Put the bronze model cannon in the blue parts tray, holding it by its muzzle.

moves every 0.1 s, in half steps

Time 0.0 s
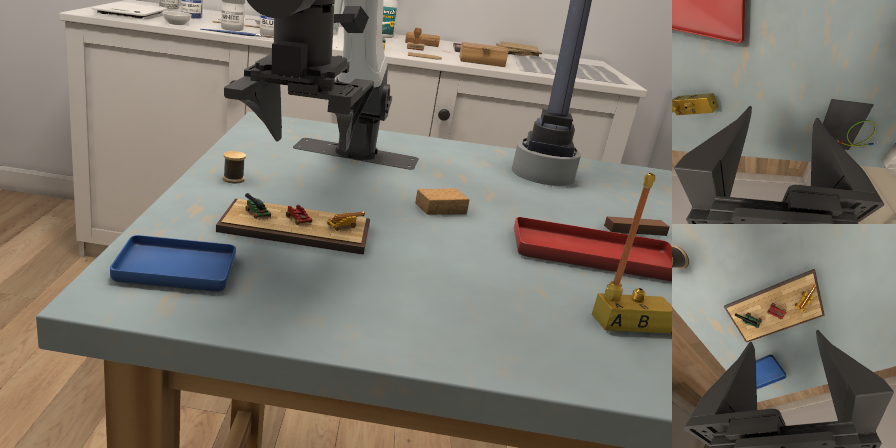C523 R501554429502600501597498475075 L626556401498600501597502475075

R500500500500500500489
R516498493491526503500
R542496479481566505488
R568504471473598505500
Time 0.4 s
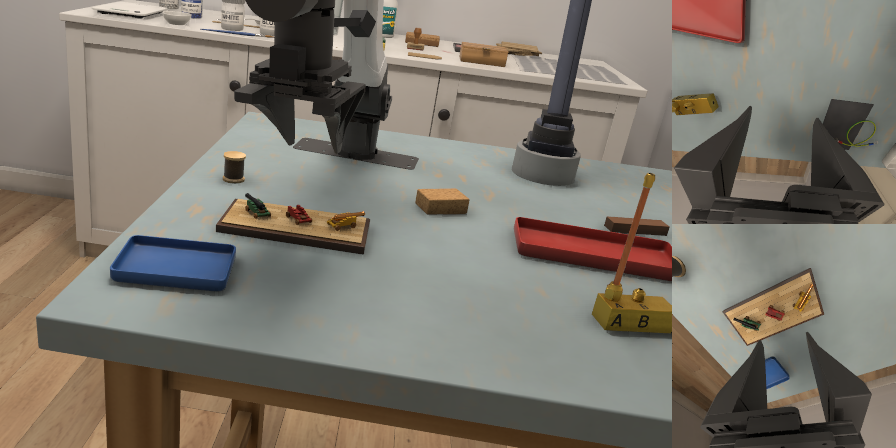C523 R503555429502600500594498465052 L626556401498600501597502475075

R587514464467614504489
R587530466467610504500
R572554474471600503489
R543568495485578504500
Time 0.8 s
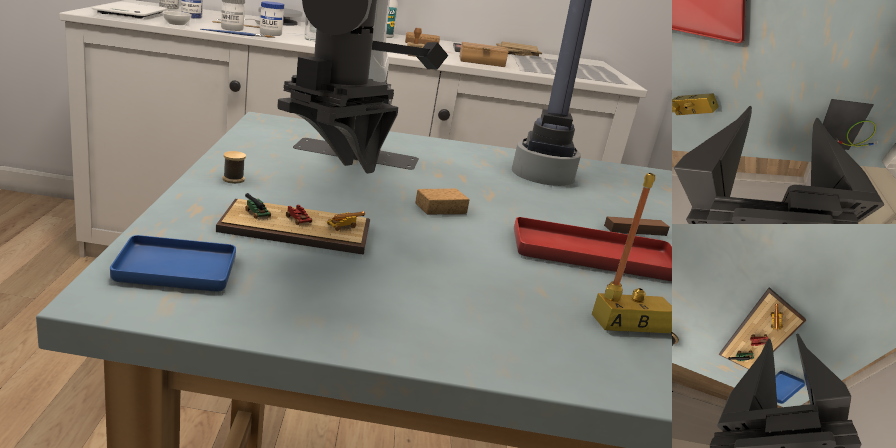C523 R516561429498600492570495429030 L626556401498600501597502475075

R517564521499554506500
R500542524503532505500
R493518515
R493500503495510505500
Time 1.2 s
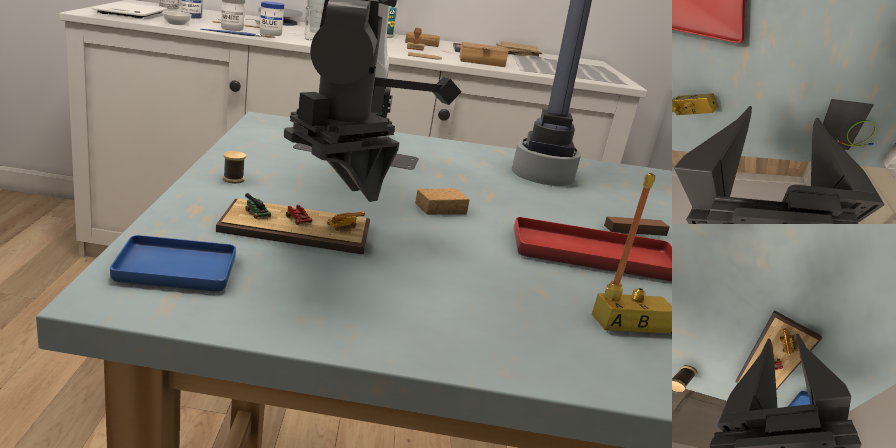C523 R518569434497600498558500418030 L626556401498600501597502475075

hold
R493492495493504505497
R494500489491504505500
R498516479487504504497
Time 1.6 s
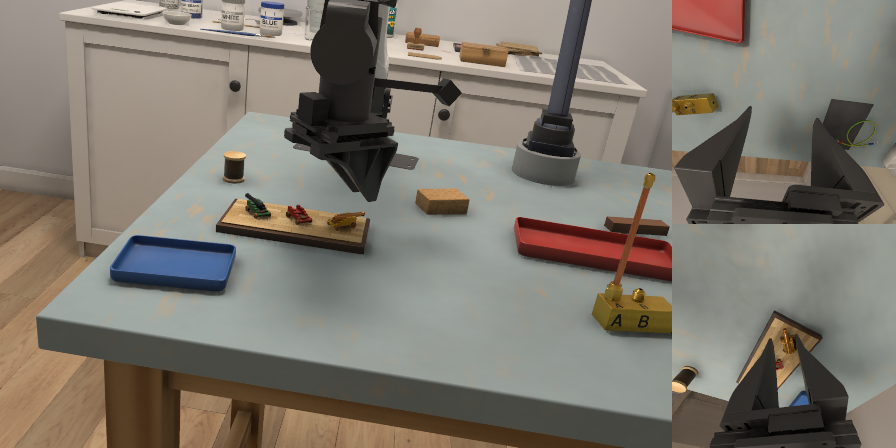C523 R518569434497600497557500418024 L626556401498600501597502475075

R499534480
R500552486493506505497
R500554498499506504500
R499546508504504503500
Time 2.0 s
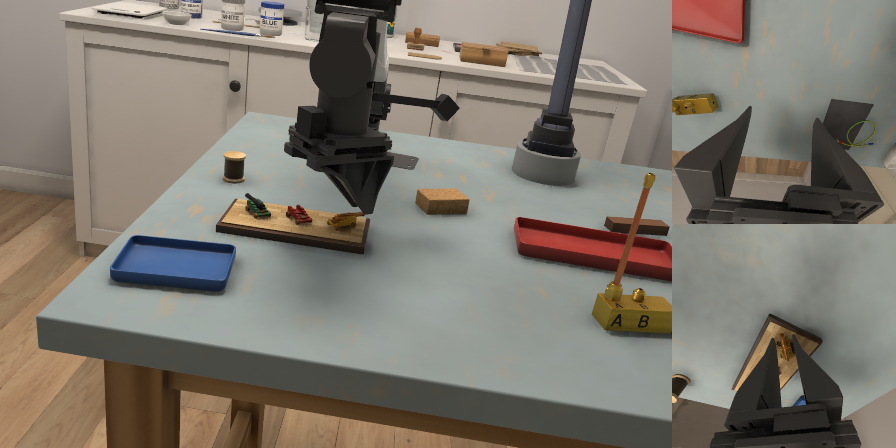C523 R518574433497600495556498417021 L626556401498600501597502475075

R500538512506504503500
hold
hold
hold
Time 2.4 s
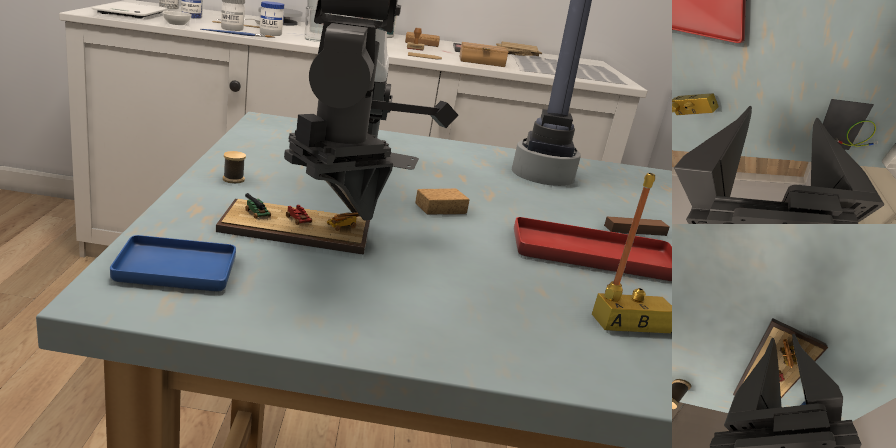C523 R518576434497600496556499417021 L626556401498600501597502475075

R498520502504502503479
hold
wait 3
R499502508
R498474510
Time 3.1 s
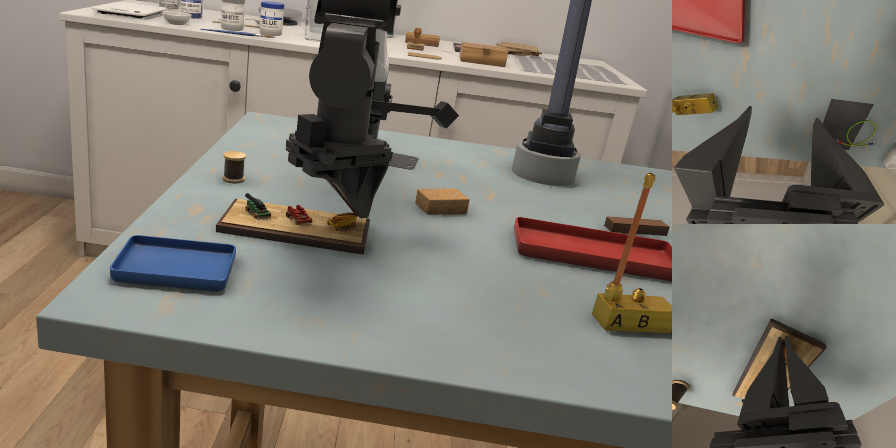C523 R518576434497600496556498417005 L626556401498600501597502475075

R495452515504500503500
R490434521506498503500
R486436512506498503500
R481450495502498502500
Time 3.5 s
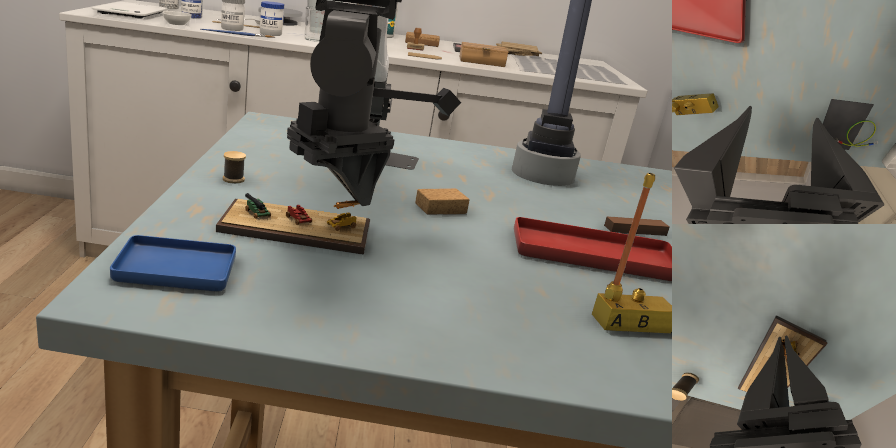C523 R518571435497600499556501417005 L626556401498600501597502475075

R480468484
hold
hold
hold
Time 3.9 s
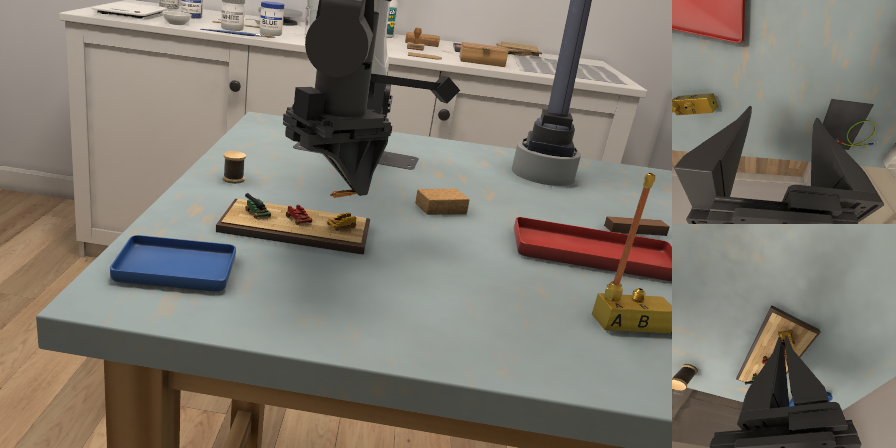C523 R517568433497600497556499417005 L626556401498600501597502475075

R490498500506500501500
R483498493509518497500
R469498482513538494500
R443498464516556491500
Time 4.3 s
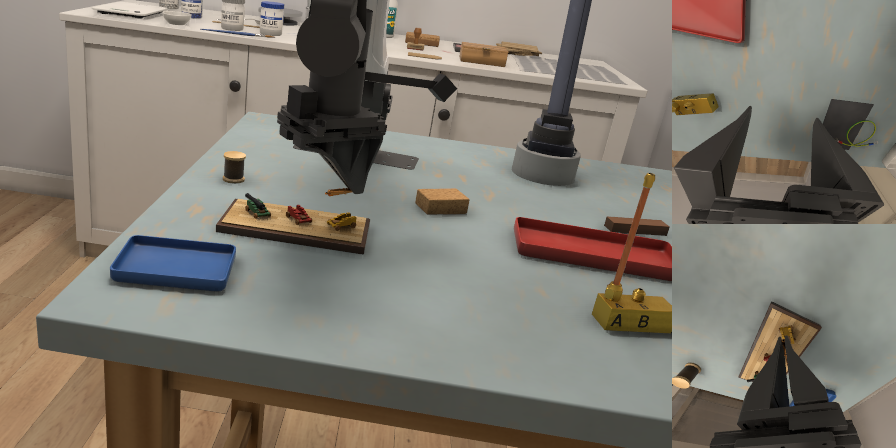C523 R514568432497600499550501414005 L626556401498600501597502475075

R420500448516568491500
R404502433516572491500
R397504427514574490500
R396510423514574490500
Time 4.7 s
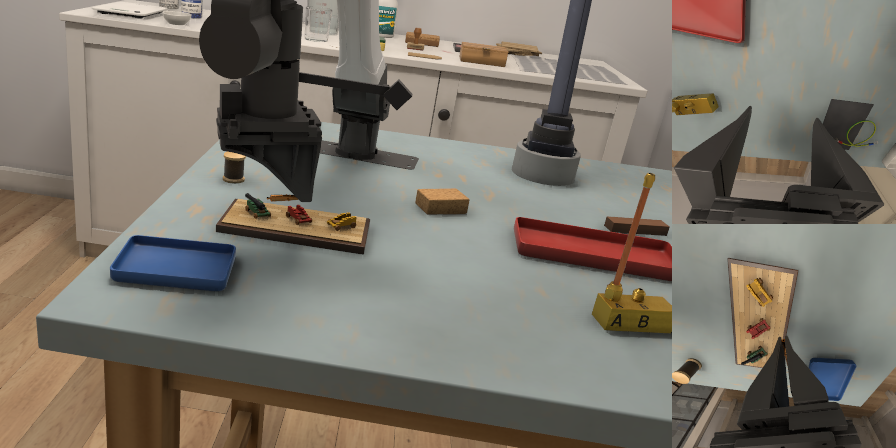C523 R498568421500600502521502402005 L626556401498600501597502475075

R397518425512574490500
R398526421508576491500
R401534416501576494500
R408540409492576497500
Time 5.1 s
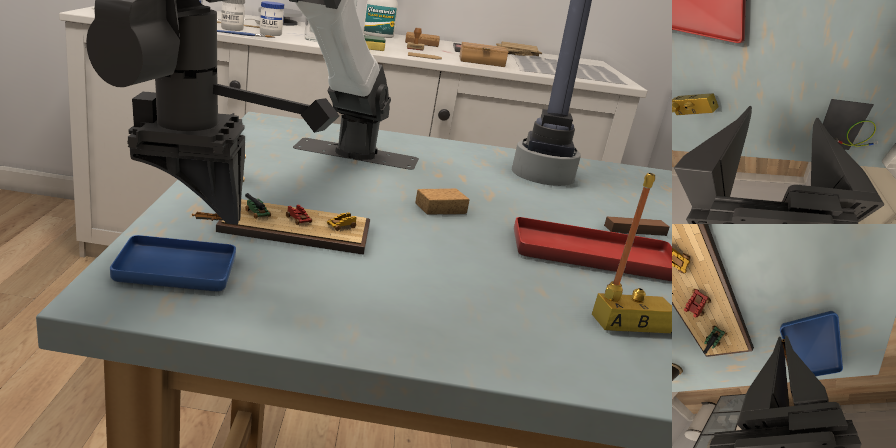C523 R481571407501600500488500401005 L626556401498600501597502475075

R417542406484574499500
R438528424480566501500
R457510444478556500500
R479506470484540499500
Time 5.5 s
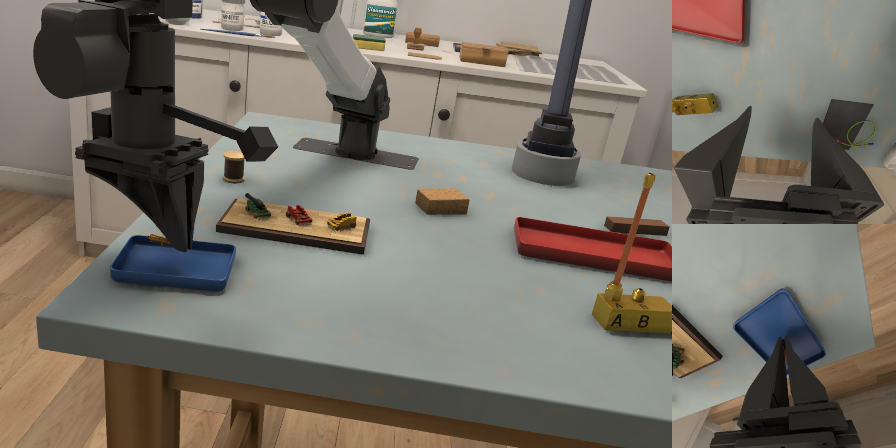C523 R471575398498600493461493408005 L626556401498600501597502475075

R499514496493524495500
R505502507497514495500
hold
hold
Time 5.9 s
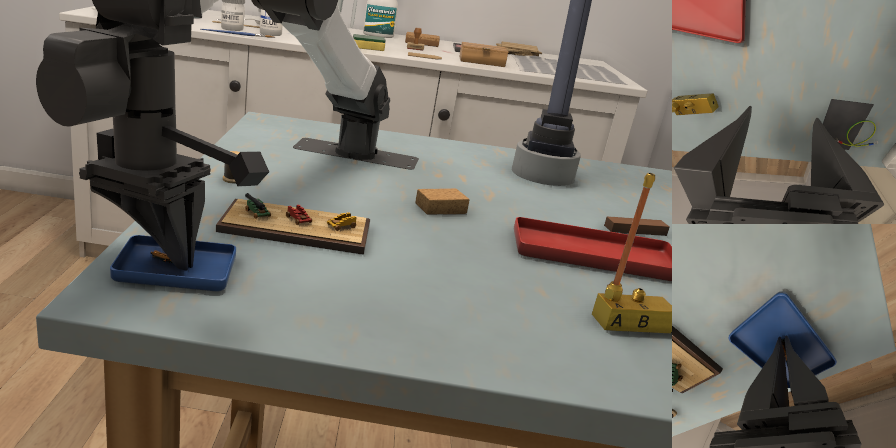C523 R472579399500600495456496410005 L626556401498600501597502475075

hold
R499482496494502499510
R498488498496502499513
R498490498498500500500
R500486500
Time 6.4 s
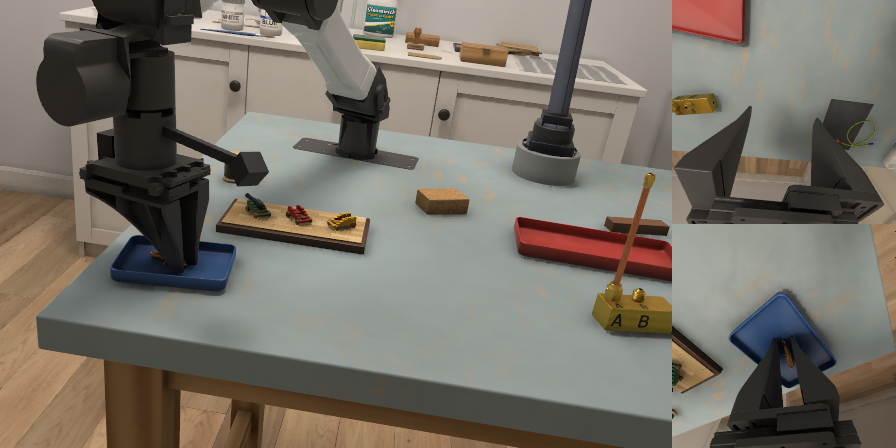C523 R472579399500600496456496410018 L626556401498600501597502475075

R505466509500500498500
R509440520505500497504
R513410529507500495500
R513380529505500497518
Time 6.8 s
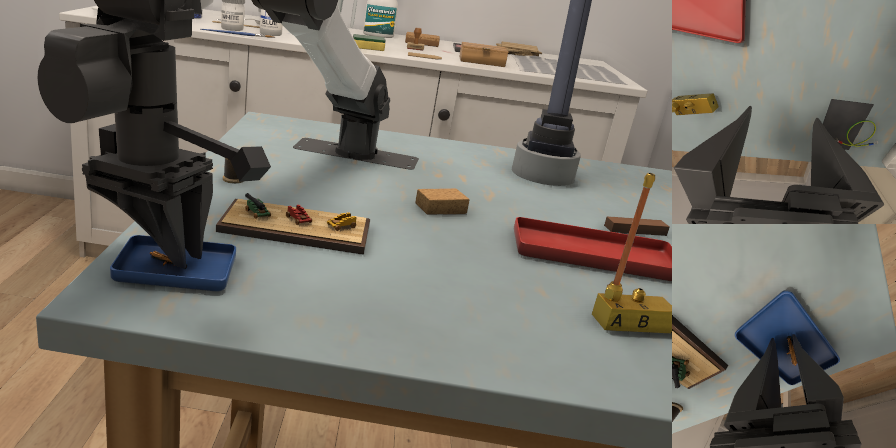C523 R473577401501600498456498410022 L626556401498600501597502475075

R506366523496500501500
R504370521489500502511
R507396530
R511420532494498499500
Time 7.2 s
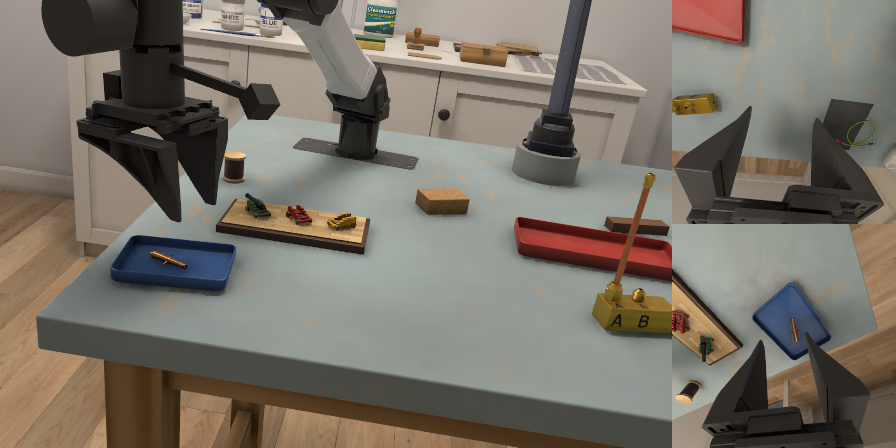C523 R474564402500600497456497410051 L626556401498600501597502475075

R509442528
hold
hold
hold
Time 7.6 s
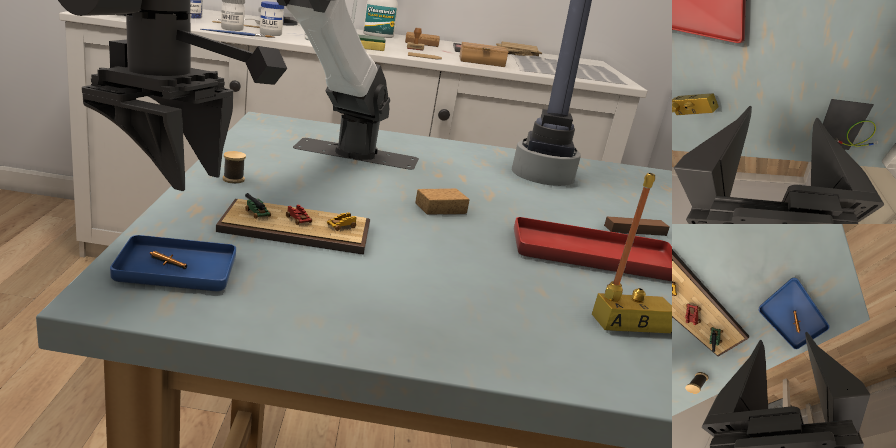C523 R474559404499600495456495410051 L626556401498600501597502475075

hold
hold
hold
hold
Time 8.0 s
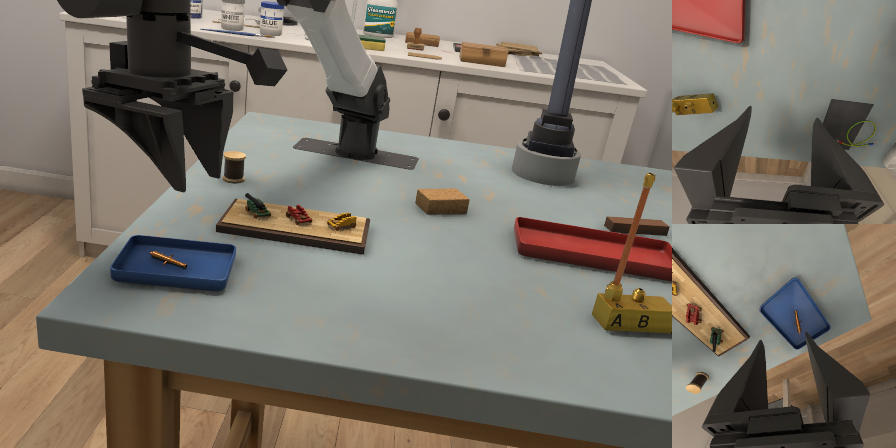C523 R474559404499600495456495410051 L626556401498600501597502475075

hold
hold
hold
hold
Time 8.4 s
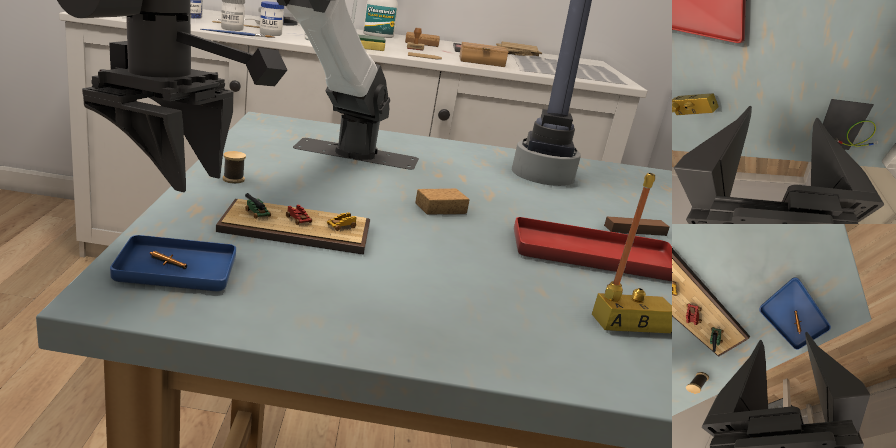C523 R474559404499600495456495410051 L626556401498600501597502475075

done
